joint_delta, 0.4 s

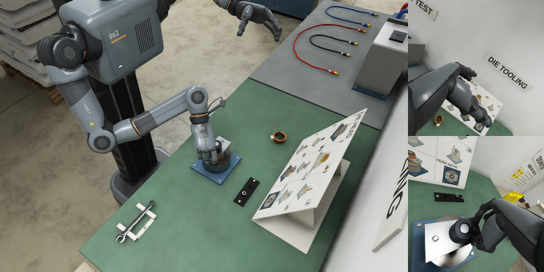R joints 19 12 -53 106 -16 -110 92, 478 -42 93, 2 1 -100, 75 -66 1, 0, tips 16 34 107, 25 59 108, 6 43 69, -13 40 62. L joints 169 20 145 144 -55 -70 -61, 467 230 445, 61 -75 -27, -78 -62 -3, 96, tips 17 13 122, 29 -106 123, 6 -107 125, -18 -107 121. Torso joints 727. Base. Camera 871 -519 918, -43 50 -76, 78 63 -3

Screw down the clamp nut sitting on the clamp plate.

R493684490633653755215504t501498500i500502500m500500500r500500501 L497502498497498499501500 B500500500
